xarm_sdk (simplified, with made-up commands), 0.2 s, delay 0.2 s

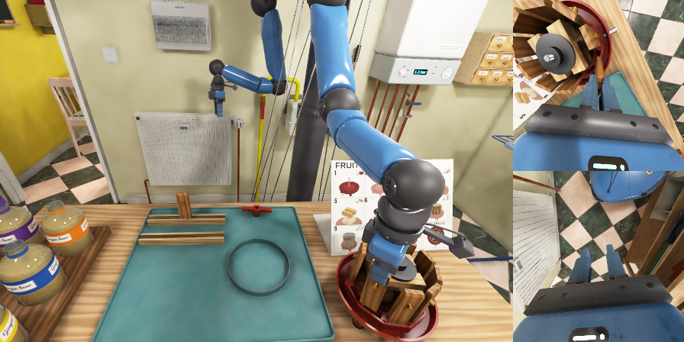R 284 -266 199, 0 0 -100, 0 100 0, 30. L 259 764 202, -12 2 -99, 91 41 -10, 11. Base. Camera 625 925 617, -37 -76 -53, -91 41 5
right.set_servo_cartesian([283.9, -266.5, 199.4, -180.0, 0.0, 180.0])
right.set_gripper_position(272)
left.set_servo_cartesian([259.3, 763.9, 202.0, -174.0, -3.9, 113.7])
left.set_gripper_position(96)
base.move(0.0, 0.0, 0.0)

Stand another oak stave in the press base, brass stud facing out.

right.set_servo_cartesian([284.3, -267.0, 199.1, -180.0, 0.0, 180.0])
left.set_servo_cartesian([248.9, 771.8, 194.6, -174.0, -4.2, 113.0])
left.set_gripper_position(0)
base.move(0.1, 0.0, 0.0)
